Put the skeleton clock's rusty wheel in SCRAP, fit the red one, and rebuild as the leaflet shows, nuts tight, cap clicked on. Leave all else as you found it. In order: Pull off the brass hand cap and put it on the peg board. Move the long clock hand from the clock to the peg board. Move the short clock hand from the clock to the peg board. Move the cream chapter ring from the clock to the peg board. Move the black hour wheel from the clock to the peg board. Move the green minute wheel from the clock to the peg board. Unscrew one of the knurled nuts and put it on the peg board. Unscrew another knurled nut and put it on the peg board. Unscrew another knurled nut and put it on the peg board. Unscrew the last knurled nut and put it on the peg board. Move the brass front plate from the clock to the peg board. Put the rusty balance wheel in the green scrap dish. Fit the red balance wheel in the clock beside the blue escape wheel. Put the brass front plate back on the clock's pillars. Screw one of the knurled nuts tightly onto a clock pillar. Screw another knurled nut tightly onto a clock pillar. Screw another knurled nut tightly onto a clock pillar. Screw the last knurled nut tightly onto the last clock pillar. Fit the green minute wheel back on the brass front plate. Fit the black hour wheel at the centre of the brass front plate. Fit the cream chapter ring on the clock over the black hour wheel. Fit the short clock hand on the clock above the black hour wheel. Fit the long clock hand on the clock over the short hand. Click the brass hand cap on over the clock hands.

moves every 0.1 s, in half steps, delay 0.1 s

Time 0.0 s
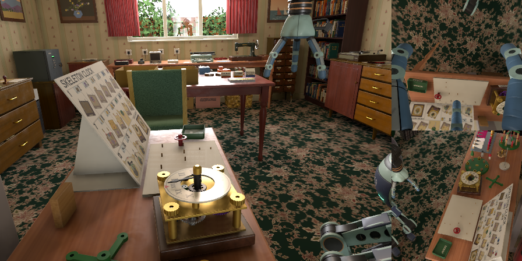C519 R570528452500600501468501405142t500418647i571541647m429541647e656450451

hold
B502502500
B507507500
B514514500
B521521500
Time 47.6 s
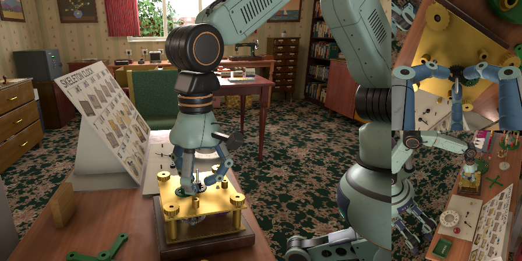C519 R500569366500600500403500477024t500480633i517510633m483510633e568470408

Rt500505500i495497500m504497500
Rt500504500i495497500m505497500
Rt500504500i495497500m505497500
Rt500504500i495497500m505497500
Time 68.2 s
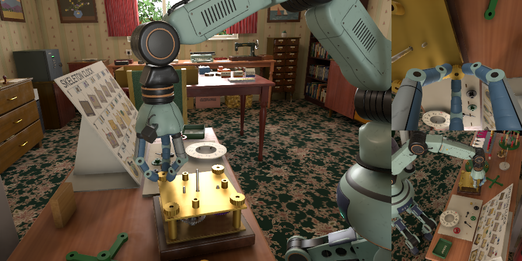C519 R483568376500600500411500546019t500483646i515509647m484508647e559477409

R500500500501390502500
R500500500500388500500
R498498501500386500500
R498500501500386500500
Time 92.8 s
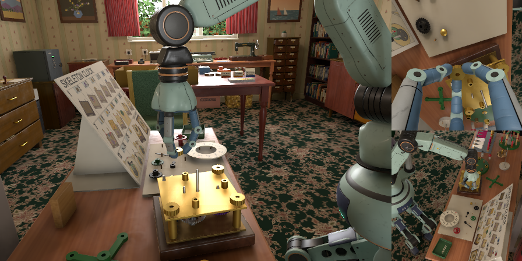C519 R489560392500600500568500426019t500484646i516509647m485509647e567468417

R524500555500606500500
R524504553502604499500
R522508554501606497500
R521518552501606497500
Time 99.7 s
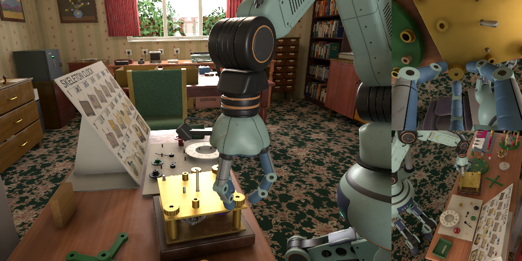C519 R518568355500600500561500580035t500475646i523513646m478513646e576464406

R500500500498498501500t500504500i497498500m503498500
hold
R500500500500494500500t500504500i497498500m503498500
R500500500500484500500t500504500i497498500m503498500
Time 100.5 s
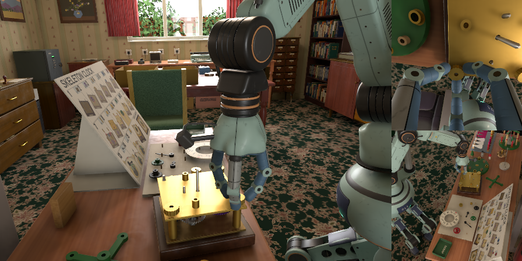C519 R518568355500600500516500599024t500479647i517510646m483509646e576464406

R500498500498388501500t500501500i499500500m501500500
R500500500498386501500t500506498i494496496m506497496
R500500500501390502500t500510496i488491493m513493493
R502500499501388502500t500513494i485489490m516491491
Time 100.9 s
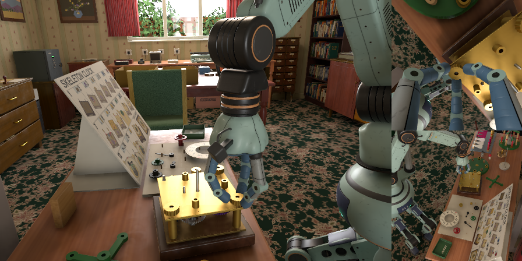C519 R518568355500600500437500578021t500480646i515511647m485508646e576464406

R502500499500388500500i485489491m514492493
R500498500500386500500t500511495
R502498499500386500500
R502498499500388500500m512491492
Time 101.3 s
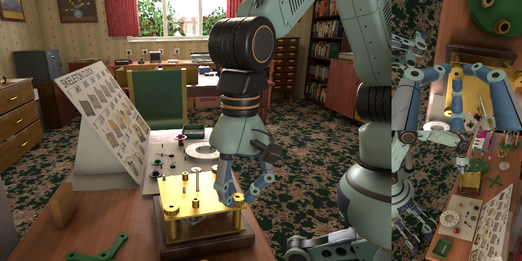C519 R517568355500600500400500504019t500482645i514511646m487509646e576464406

R502498499500388500500
R503498501500386500500
R503498501500386500500
R503498501500388500500
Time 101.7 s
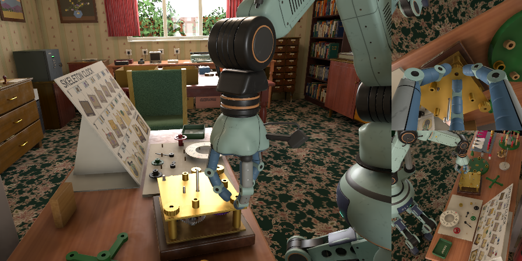C519 R517568355500600500430500429019t500482645i514511646m486509645e576464406

R503498501500386500500
R501498502500388500500
R501498502500388500500
R501498502498388501500
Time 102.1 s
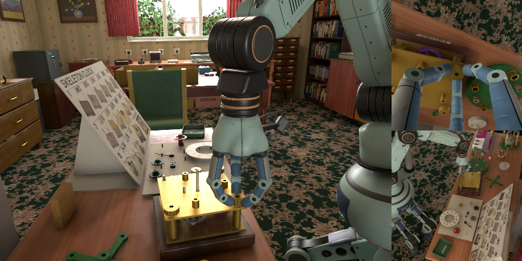C519 R517568354500600500507500400019t500482645i514511646m486509645e576464406

R502498504498390501500
R502498504501388502500
R501498502501386502500
R499498503500386500500i488488492m514491492
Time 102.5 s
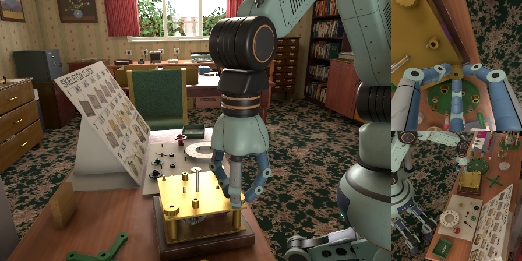C519 R518568354500600500579500439019t500482646i513511646m486508645e576464406

R499498503500388500500
R499498503501386502500
R499498503499388503500
R498498501498396501500
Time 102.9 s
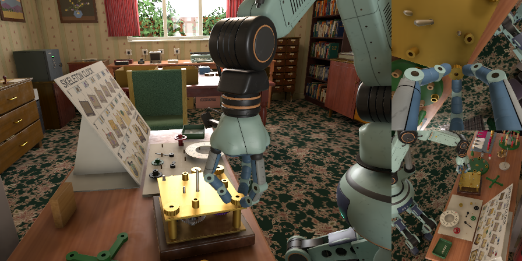C519 R518568355500600500598500518019t500481646i514511646m486508645e576464406

R498498501500434500500
hold
hold
hold
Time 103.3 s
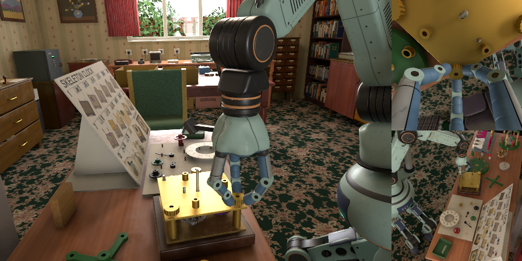C519 R518568355500600500584500555019t500481646i514510646m486508645e576464406

R498498501500502500500t500506498i494494497m507496497
R498498501500504500500t500501500i499500500m501500500
R498500501500508500500t500498500i502501500m498501500
R498500501500516500500t500497500i502501500m498501500
R500500500500552500500
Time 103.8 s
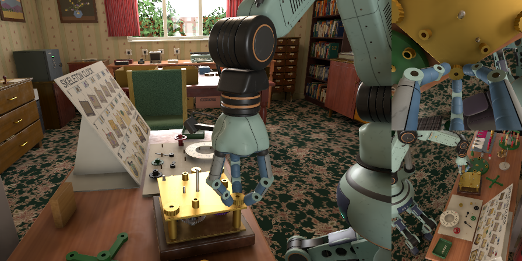C519 R518567355500600500586500551023t500480646i515512646m484510646e576464406

R500500500500592500500t500500499
R500500500500608500500m499499499
R500500500500612500500t500501500
R499500498499614498500
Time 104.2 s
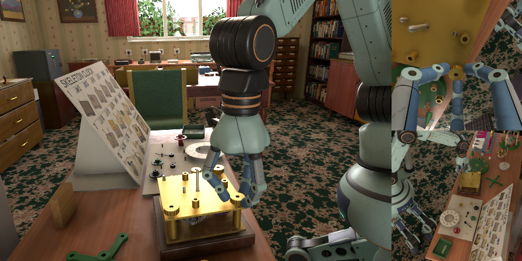C519 R518567355500600500599500488025t500479645i516512646m483512646e576464406

R499500498499612498500m500497499
R500500500501614497500i502501500m499499500
R500500500502612499500
R500500500500614500500m499500501
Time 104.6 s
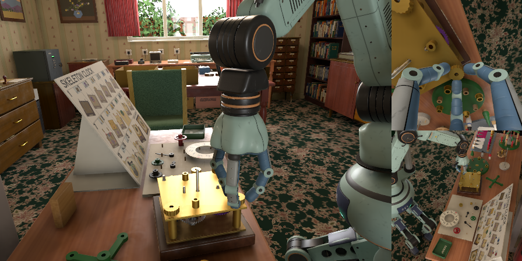C519 R518567355500600500557500418026t500479646i517512646m482511645e576464406

R500500500500612500500
R500500500499610498500t500499501i501499500m499501501
R500500500499614498500t500498500i501499500
R500500500502612499500t500498500i502499500m499501500
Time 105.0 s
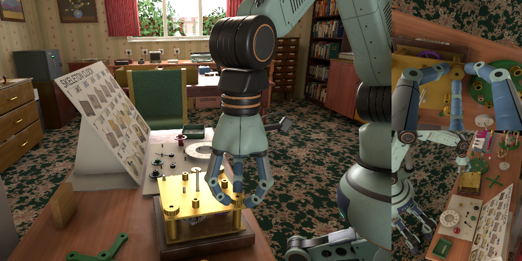C519 R518567355500600499476499403027t500479646i518512647m481511646e576464406

R500500500502612499500t500499500
R500500500499612498500
R499500503499614498500
R500500500500612500500
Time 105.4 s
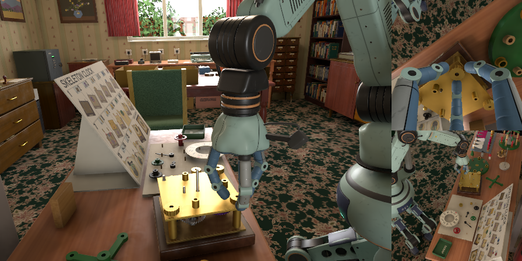C519 R518567355500600500411500454030t500477646i520512647m480511646e576464406

R500500500500612500500
R500500500500614500500
R500500500500614500500
R500500500500612500500
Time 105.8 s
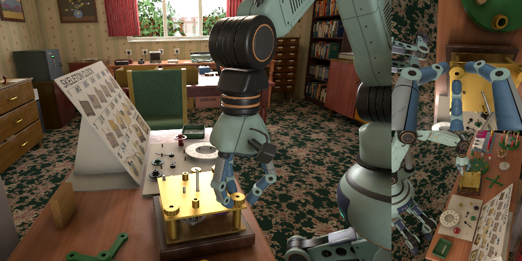C519 R518567355500600500406500535030t500477646i520512647m480511646e576464406

R500500500499612498500
R500500500499612498500
R500500500502612499500
R500500500502614499500
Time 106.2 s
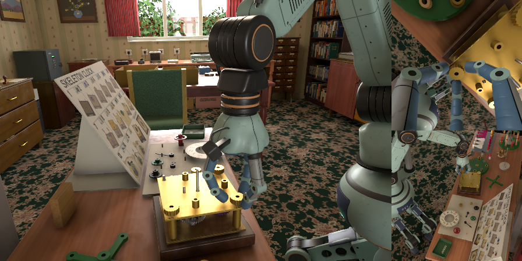C519 R518567355500600500464500593030t500477646i520512647m480511646e576464406

R500500500500612500500
R500500500500614500500
R500500500500606500500
R500500500500566500500
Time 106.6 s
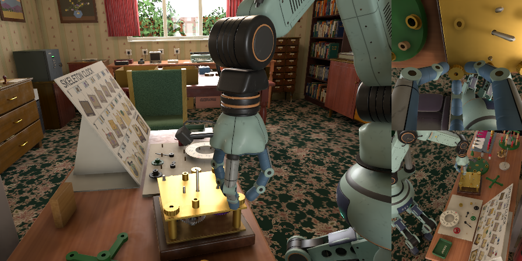C519 R518567355500600500545500589030t500477646i520512647m480511646e576464406

hold
R500500500500504500500
hold
Rt500504500i496498500m504498500
R500502500500496500500
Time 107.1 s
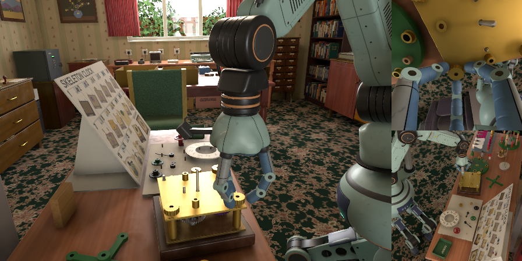C519 R518567355500600500562500579030t500477646i520512647m480511646e576464406

R500502500500484500500t500504500i496497500
R500502500500448500500i496497500m504498500
R502500499500410500500t500499500i496497500m499500500
R502500499500390500500t500503499i497498498m503498499
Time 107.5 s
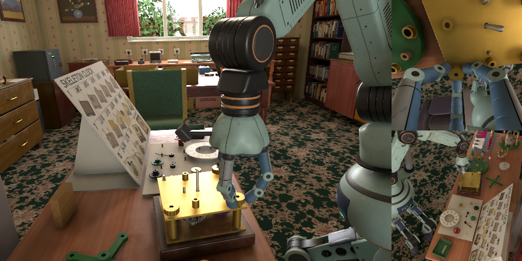C519 R518568355500600500547500588022t500481647i516510647m484510647e576464406

R500500500500386500500t500507497i492495495m508496496
R500500500500386500500t500511495i487493492m513493493
R502500499500388500500t500511495i486492492m513493493
R502500499498388501500i487493493
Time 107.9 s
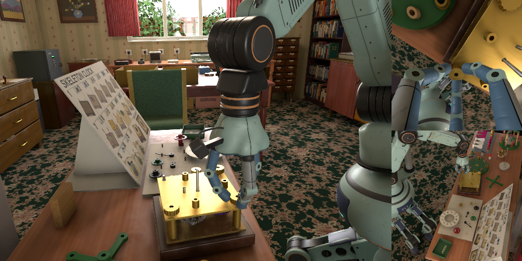C519 R517568355500600500466500594020t500482646i515509646m485509646e576464406

R501498502498386501500
R501498502500388500500m512492494
R501500502500386500500
R501498502500386500500
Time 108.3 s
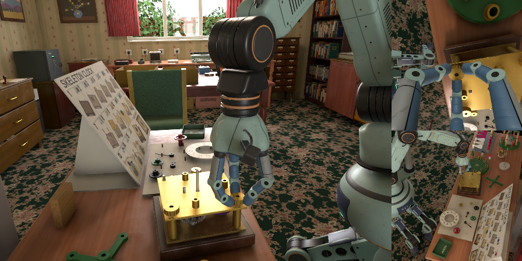C519 R518568355500600500407500537019t500482646i515509646m485509646e576464406

R501498502500386500500
R501500502498386501500
R501498502498388501500
R501498502501388502500
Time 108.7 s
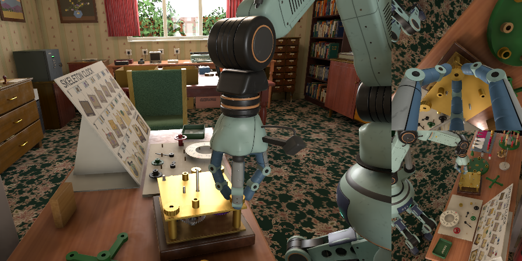C519 R518568355500600500411500455019t500482646i515509646m485509646e576464406

R500500500501386502500
R498498501500388500500
R498498501500388500500
R500500500500388500500
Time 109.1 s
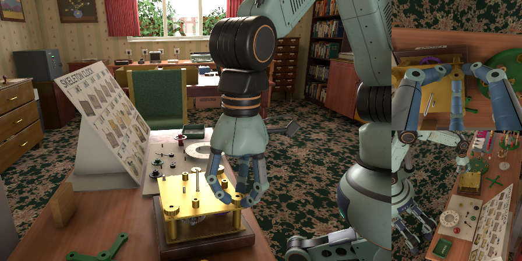C519 R518568355500600500474500403019t500483646i515509646m485509646e576464406

R500498500498388501500
R498498501498386501500
R500500500501386502500
R500500500501386502500
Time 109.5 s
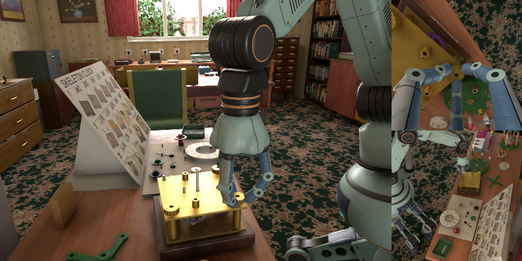C519 R518567355500600499555499416019t500483646i515509646m484509646e576464406

R500498500500386500500
R500498500500386500500
R500500500500386500500
R500498500498388501500
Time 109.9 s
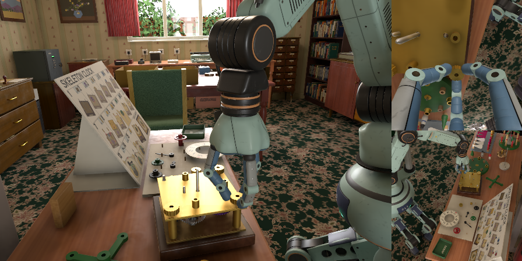C519 R518567355500600500599500486019t500482646i515509646m484509646e576464406

R500498500498396501500
R502500499500432500500
hold
hold
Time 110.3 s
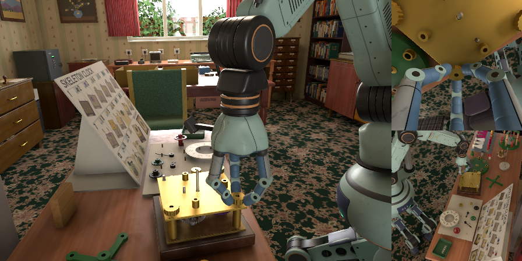C519 R518567355500600500585500553019t500482646i515509646m484509646e576464406

hold
R500498500500502500500t500505498i493497497m507496497
R500498500500504500500t500501500i499500500m501500500
R502500499500508500500t500498500i502501500m498501500
R502500499500516500500t500497500i503501500m497501500
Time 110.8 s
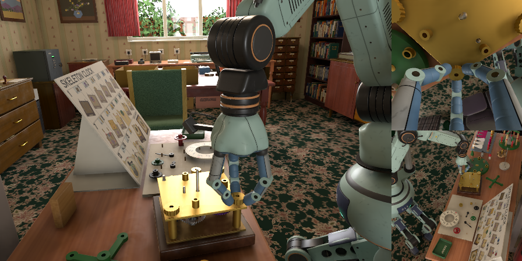C519 R518567355500600500584500554021t500482646i516509647m484509647e576464406

R500500500500552500500
R500500500500590500500m498501500
R500500500500608500500i501501500
R500500500502614499500t500499500i501501500m499501500
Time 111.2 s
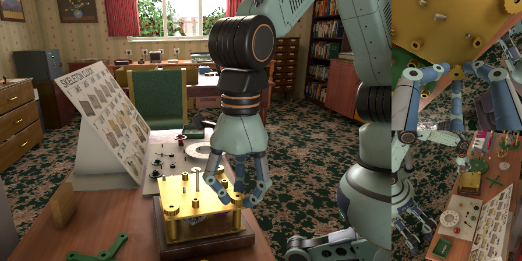C519 R518567355500600500598500519026t500479646i518510647m481510647e576464406

R500500500502612499500i501501500m499501500
R500500500500612500500t500499500i501501500
R500500500500612500500t500499500
R500500500500614500500
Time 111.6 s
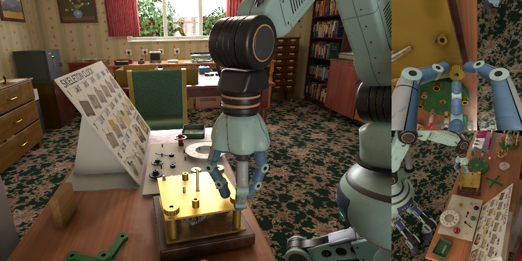C519 R518567355500600500580500439029t500478646i519511647m480511647e576464406

R500500500499610498500
R500500500499614498500
R500500500502614499500
R500500500502614499500
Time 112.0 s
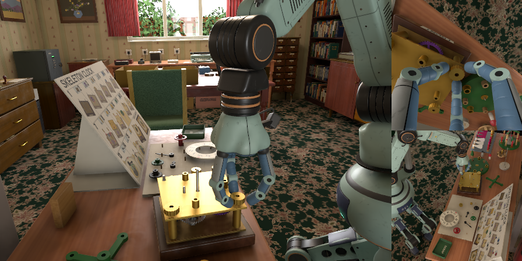C519 R518567355500600500507500400030t500477646i520512647m480511647e576464406

R500500500500612500500
R500500500500612500500
R500500500500614500500
R500500500499612498500
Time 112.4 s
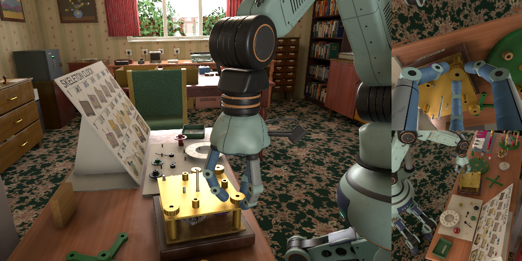C519 R518567355500600500430500429030t500477646i520512647m480511647e576464406

R500500500499614498500
R500500500500612500500
R500500500500612500500
R500500500500614500500
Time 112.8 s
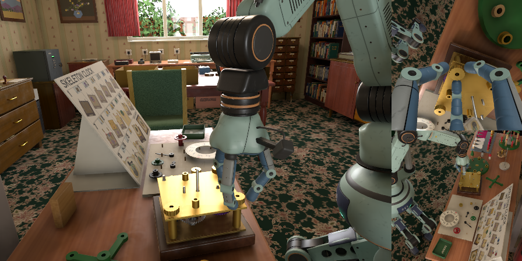C519 R518567355500600500400500504030t500477646i520512647m480511647e576464406

R500500500500610500500
R500500500502612499500
R500500500500612500500
R500500500500612500500
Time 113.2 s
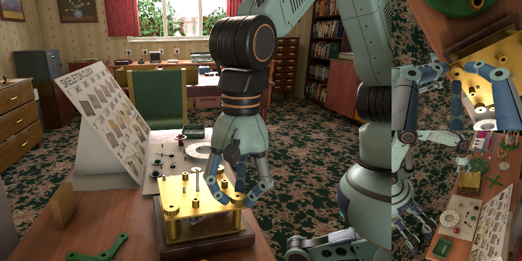C519 R518567355500600500437500578030t500477646i520512647m480511647e576464406

R500500500499612498500
R500500500499612498500
R500500500500612500500
R500500500502606499500
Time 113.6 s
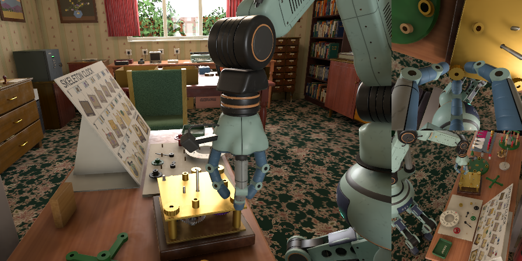C519 R518567355500600500515500599030t500477646i520512647m480511647e576464406

R500500500502566499500
R500500500500526500500
hold
R500500500
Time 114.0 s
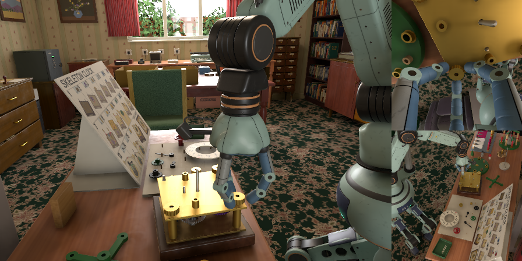C519 R518567355500600500562500578030t500477646i520512647m480511647e576464406

Rt500504500i496497500m504498500
R499502498500496500500
R500502500500484500500t500504500i496497500m504498500
R500500500500448500500t500504500i495498500m505497500
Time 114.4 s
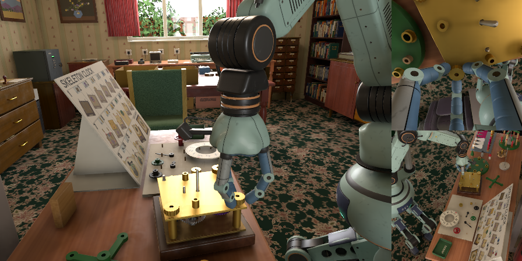C519 R518568355500600500560500580023t500480646i517509647m483510647e576464406

R500500500500408500500t500501500i497499499m503499499
R500500500500392500500t500505498i493496496m508496496
R500500500500388500500t500509496i488492493m513493493
R500500500498388501500t500510495i487491492m514493492
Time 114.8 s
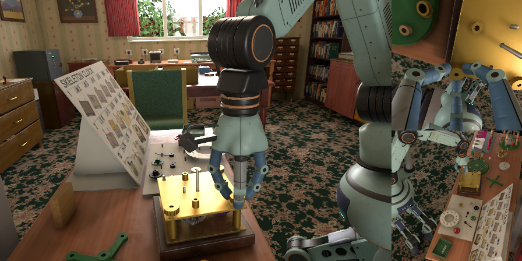C519 R518567355500600500498500600020t500482647i515509647m484509647e576464406

R500500500498386501500
R500498500501384502500
R500498500501384502500
R500498500500386500500
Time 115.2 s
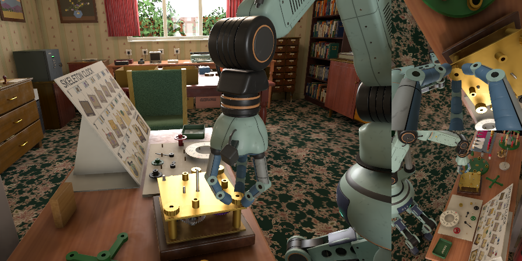C519 R518568355500600501423499564019t500482646i515509646m484509646e576464406

R500498500500388500500
R500498500500388500500
R500498500500386500500
R500498500500388500500
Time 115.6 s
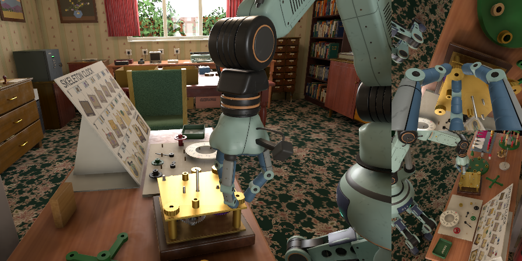C519 R517568355500600500401500485019t500482646i515509646m485509646e576464406

R500498500500388500500
R500498500500386500500
R501498502500386500500
R501498502500388500500
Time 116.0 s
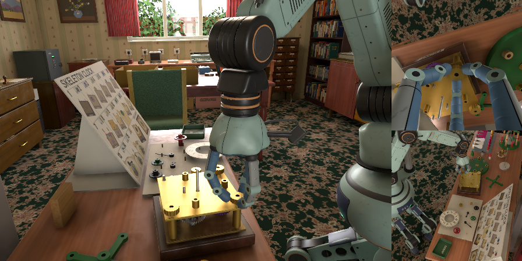C519 R517567355500600500445500416019t500482646i515509646m485509646e576464406

R501498502500388500500
R500498500500386500500
R500498500500386500500
R501498502500386500500
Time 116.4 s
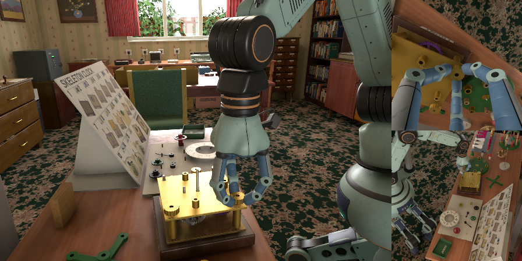C519 R518567355500600500526500403019t500482646i515509646m485509646e576464406

R501498502498386501500i488490493m513494493
R501498502498386501500
R500498500500386500500
R500498500500386500500
